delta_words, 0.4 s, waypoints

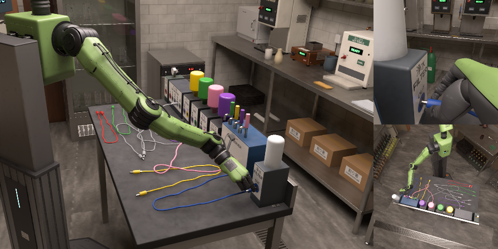R 263 769 1112, 56 83 3, 31 -18 -93, 1, tips 11 35 123, 16 59 126, 7 45 63, -10 43 56. Base. Camera 845, 2 42 91, 100 -4 0

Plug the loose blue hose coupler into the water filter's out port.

R right 7 up 2 away 9 tipaway 1 cw 2 close 1t510524490i504473487m500500500r500500500 B500500500
